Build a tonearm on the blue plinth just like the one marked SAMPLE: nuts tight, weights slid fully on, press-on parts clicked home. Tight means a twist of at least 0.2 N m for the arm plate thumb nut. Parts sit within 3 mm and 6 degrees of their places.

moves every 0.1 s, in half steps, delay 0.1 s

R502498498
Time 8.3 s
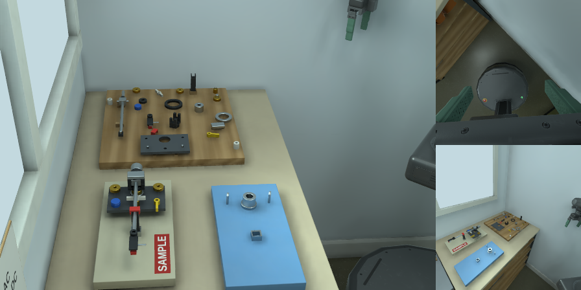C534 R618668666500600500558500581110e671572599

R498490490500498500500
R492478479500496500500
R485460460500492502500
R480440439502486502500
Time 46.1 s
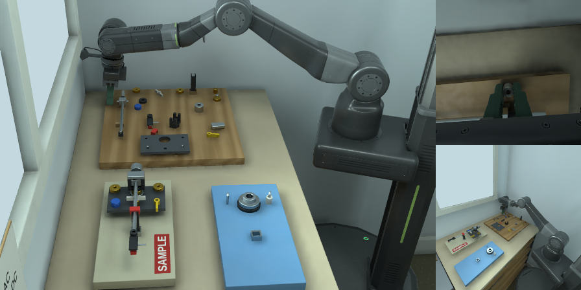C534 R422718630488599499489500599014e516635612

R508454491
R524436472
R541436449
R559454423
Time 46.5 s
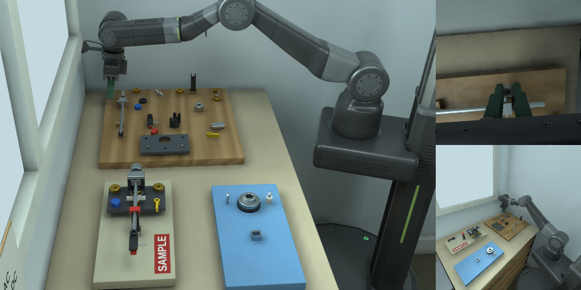C534 R424711627488599499489500599014e519628610

R573480405
R581492398
R581494398
R580496400
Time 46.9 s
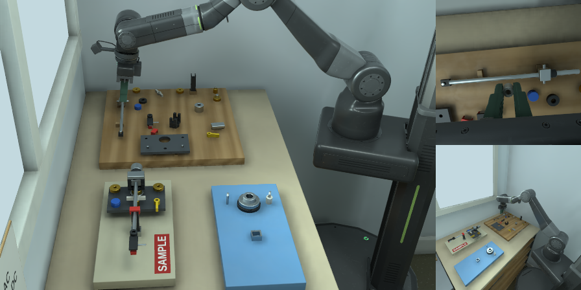C534 R438705608488599499489500599014e531611600

R580496400
R581494398
R581494398
R580496400
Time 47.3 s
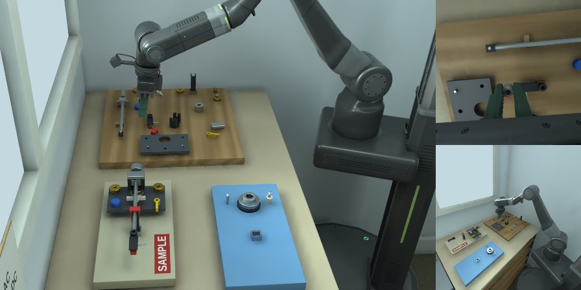C534 R457704582488599499489499599014e546598588

R578496400
R578496400
R580494400
R580494400500502500500
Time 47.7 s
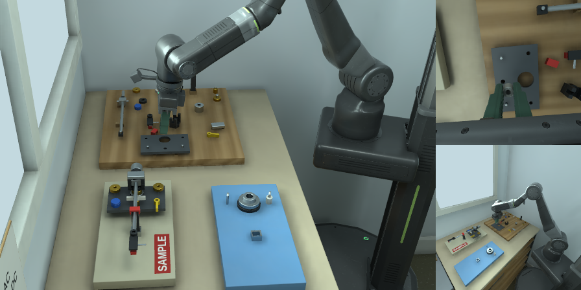C534 R472703563488599499489500599014e554594580

R578494400
R578496400
R580496400
R581496398
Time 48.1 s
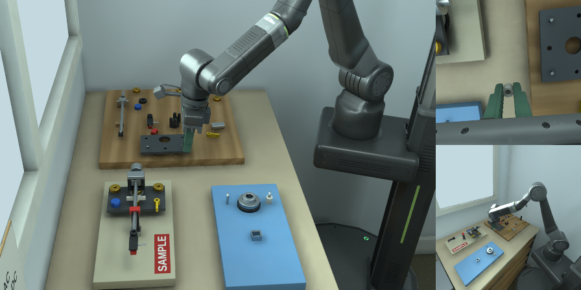C534 R489703541488599500490499600014e564590571

R578496400
R576496403
R570496412
R552496435
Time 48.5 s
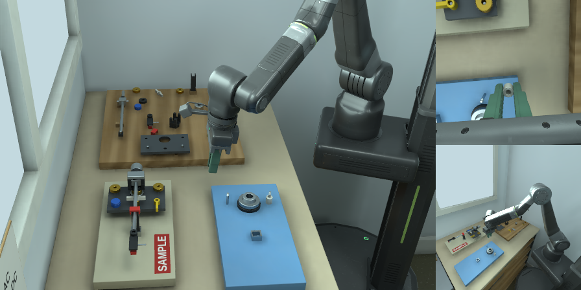C534 R505702518488599500490499600014e574590563

R535498458
R516498481
R505498495
hold
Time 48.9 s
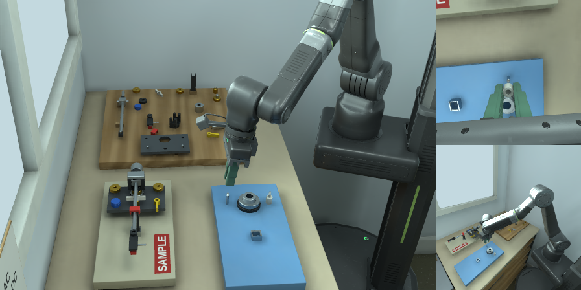C534 R514702508488599500490499600014e578590558

hold
hold
hold
R499500504
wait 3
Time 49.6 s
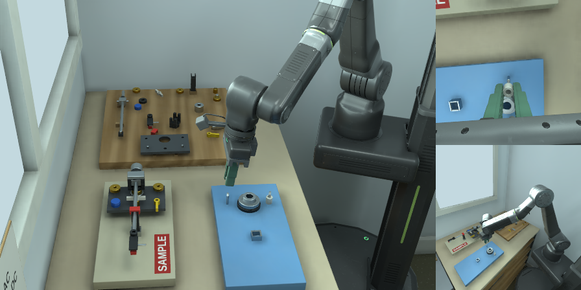C534 R513702508488599499490500600014e577590558

R500516502
R500532502
R500532502
R502522502
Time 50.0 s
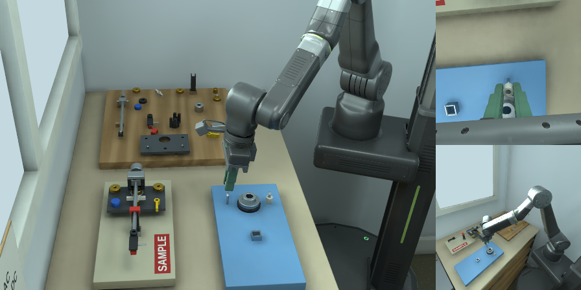C534 R513706508488599500490499600014e576592557

R502520502
R502524502
R502528500
R502530500
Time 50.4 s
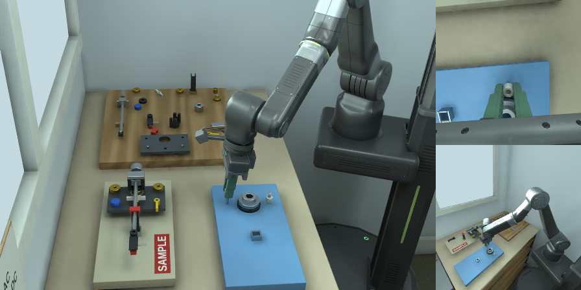C534 R513713508488599499490499600014e574595554

R502528502
R500522502
R502512502
hold
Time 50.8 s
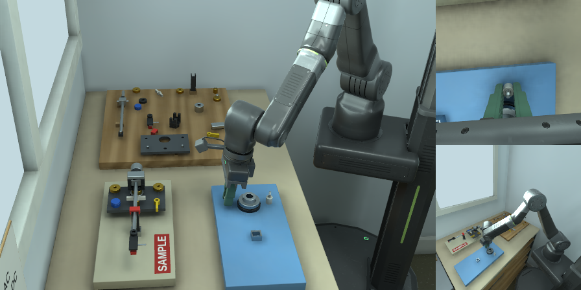C534 R513717508488599499490499600014e573597552

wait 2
R500498500500500500512
hold
R502500502
hold
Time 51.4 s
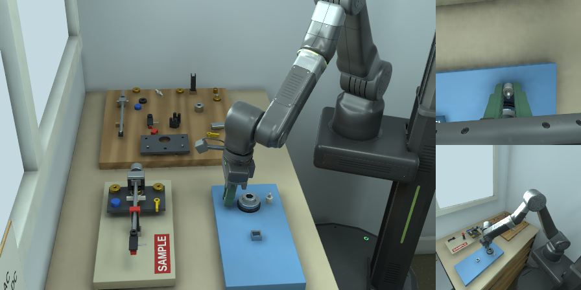C534 R513718508488599499490499600014e573597552

hold
hold
R500486502
R500466502
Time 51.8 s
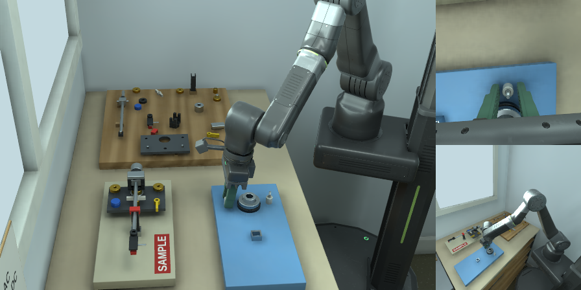C534 R513718508488599499490499600026e573597552

R496446507
R490436518
R473446541500500498540
R453468570501500496540
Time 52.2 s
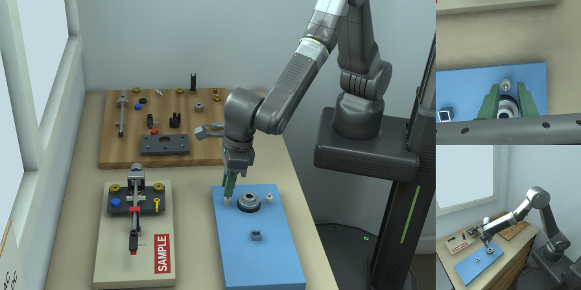C534 R512708510488599499490500600026e575592557

R436492591499500494540
R430508602499500494540
R427516605501500494540
R427518605501498494536
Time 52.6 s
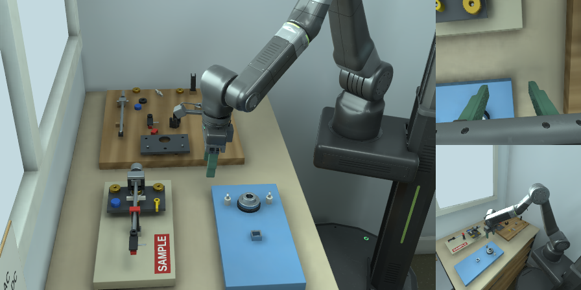C534 R499705528492600499490500600066e568591566

R427518605501498494500
R429518606501500494500
R430516602501500496500
R432516598501500496500
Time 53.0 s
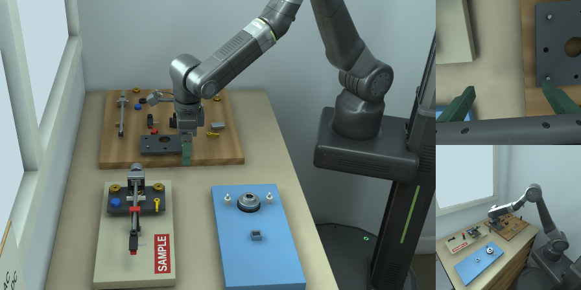C534 R483709550497600499489501599102e556595574

R446514583501500496500
R461510559
R478504534
R493498515502500500500
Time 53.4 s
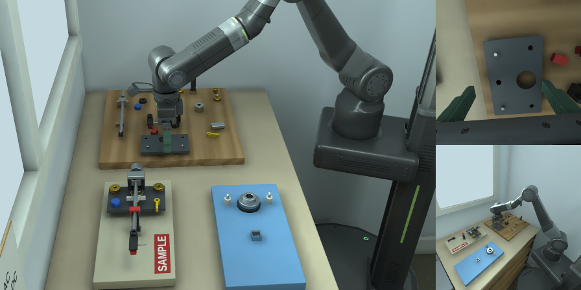C534 R471712568500600499489501599102e546600581

hold
hold
hold
hold
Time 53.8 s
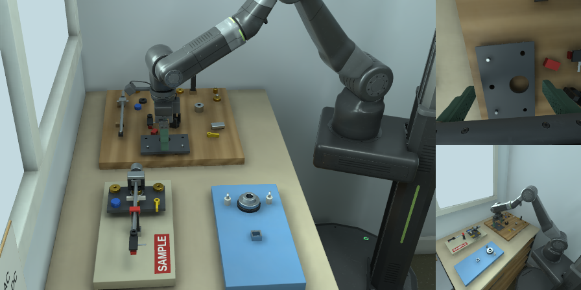C534 R470712570500600500489500599102e545601582

hold
R504498499
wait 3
R504510503
R504522503
